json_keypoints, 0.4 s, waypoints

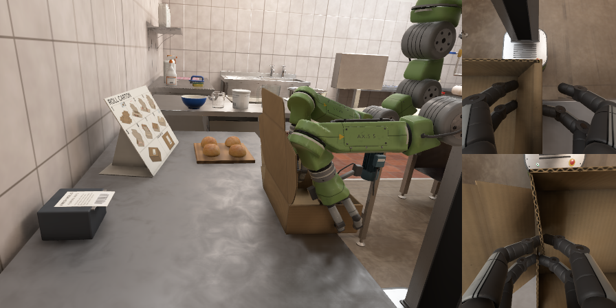R 504 -132 23, 1 0 -100, 2 100 0, 0, tips 17 -1 142, 18 12 146, -18 4 142, -18 -9 145. L 456 126 10, -48 2 -88, 4 100 0, 60, tips 18 36 136, 18 -40 143, -18 -43 142, -18 10 131. Base. Camera 846 730 404, -14 -93 -33, -99 13 5
{"right": {"points": [503.3, -131.6, 143.1, 504.0, -142.0, 23.2, 504.4, -122.0, 23.1], "thumb": [17.4, -0.9, 142.0], "index": [18.4, 12.4, 146.3], "middle": [-18.4, 4.1, 142.3], "ring": [-18.4, -9.4, 144.9]}, "left": {"points": [513.6, 123.8, 114.9, 457.2, 165.8, 9.9, 454.1, 86.1, 10.0], "thumb": [18.4, 35.6, 135.8], "index": [18.4, -40.1, 142.9], "middle": [-18.4, -43.1, 142.4], "ring": [-18.4, 10.4, 131.0]}, "base": [0.0, 0.0, 0.000]}

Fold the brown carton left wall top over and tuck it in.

{"right": {"points": [503.0, -131.9, 136.8, 502.6, -142.6, 16.8, 503.0, -122.6, 16.7], "thumb": [18.4, 11.9, 134.1], "index": [18.4, -4.0, 140.0], "middle": [-18.4, -9.0, 136.1], "ring": [-18.4, 4.0, 139.4]}, "left": {"points": [516.2, 125.9, 110.2, 457.2, 150.5, 6.2, 455.4, 106.1, 6.2], "thumb": [18.4, 26.6, 133.8], "index": [18.4, -23.1, 139.9], "middle": [-18.4, -23.1, 139.4], "ring": [-18.4, 0.4, 125.0]}, "base": [-0.1, 0.1, 0.000]}
